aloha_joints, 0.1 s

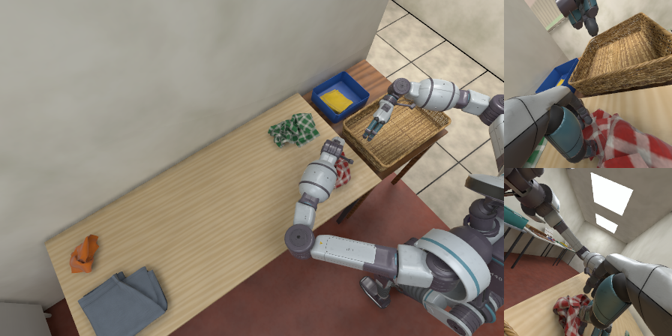R joints 104 53 -75 97 149 -65 -78, 655 -87 190, -15 55 -82, -22 79 57, 27, tips 21 34 153, 30 81 154, 6 82 154. L joints 101 43 -80 105 72 -54 4, 724 37 22, 0 1 -100, -53 85 1, 34, tips 21 -30 153, 30 -85 154, 6 -83 154. Torso joints 377. Base. Camera 291 784 1500, 38 -21 -90, -56 -83 -4
[1.763, 0.750, -1.392, 1.835, 1.264, -0.940, 0.065, 0.28, 0.021, -0.030, 0.153, 0.030, -0.085, 0.154, 0.006, -0.083, 0.154, 1.817, 0.919, -1.308, 1.700, 2.593, -1.129, -1.366, 0.23, 0.021, 0.034, 0.153, 0.030, 0.081, 0.154, 0.006, 0.082, 0.154, 0.377, 0.000, 0.000, 0.000]

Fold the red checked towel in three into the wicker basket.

[1.759, 0.751, -1.392, 1.834, 1.262, -0.933, 0.065, 0.22, 0.021, -0.033, 0.153, 0.030, -0.081, 0.154, 0.006, -0.078, 0.154, 1.817, 0.918, -1.308, 1.699, 2.594, -1.130, -1.365, 0.23, 0.022, 0.034, 0.153, 0.030, 0.081, 0.154, 0.006, 0.082, 0.154, 0.377, 0.000, 0.000, 0.000]
